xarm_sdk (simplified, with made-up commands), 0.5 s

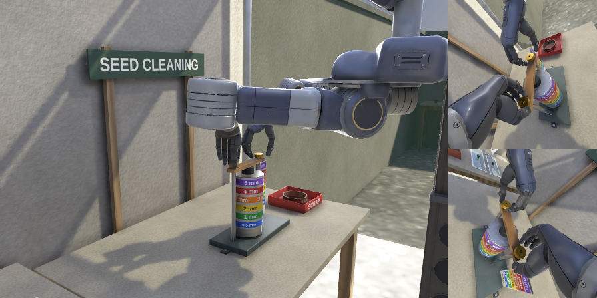R 462 -79 277, 0 0 -100, 68 73 0, 45, tips 15 17 124, 21 77 125, 4 77 125, -12 76 121, -28 79 109. L 464 73 275, 0 0 -100, -51 86 0, 19, tips 17 -31 124, 23 -65 125, 3 -64 125, -13 -60 122, -27 -62 109. Base. Camera -139 1008 561, 55 -81 -21, -83 -56 0
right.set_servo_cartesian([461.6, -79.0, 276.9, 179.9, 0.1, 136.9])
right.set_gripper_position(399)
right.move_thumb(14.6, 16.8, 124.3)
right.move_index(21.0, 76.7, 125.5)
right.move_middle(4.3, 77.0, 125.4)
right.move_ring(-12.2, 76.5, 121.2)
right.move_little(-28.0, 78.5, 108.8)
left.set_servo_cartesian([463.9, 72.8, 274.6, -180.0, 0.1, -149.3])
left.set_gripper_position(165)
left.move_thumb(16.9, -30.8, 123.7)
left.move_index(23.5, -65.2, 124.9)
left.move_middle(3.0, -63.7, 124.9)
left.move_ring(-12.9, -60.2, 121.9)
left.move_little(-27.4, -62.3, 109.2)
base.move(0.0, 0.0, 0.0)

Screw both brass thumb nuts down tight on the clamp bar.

right.set_servo_cartesian([461.8, -78.7, 291.1, 180.1, 0.1, 114.7])
right.move_thumb(14.7, 16.9, 124.3)
right.move_index(20.6, 76.9, 125.4)
right.move_middle(4.3, 76.8, 125.4)
right.move_ring(-12.1, 76.0, 121.1)
right.move_little(-27.9, 78.6, 108.7)
left.set_servo_cartesian([461.6, 69.7, 275.1, -180.0, -0.1, -163.9])
left.set_gripper_position(34)
left.move_thumb(12.0, -60.0, 110.6)
left.move_index(21.1, -47.7, 119.0)
left.move_middle(4.5, -56.4, 122.0)
left.move_ring(-12.9, -60.1, 121.9)
left.move_little(-27.0, -62.9, 109.2)
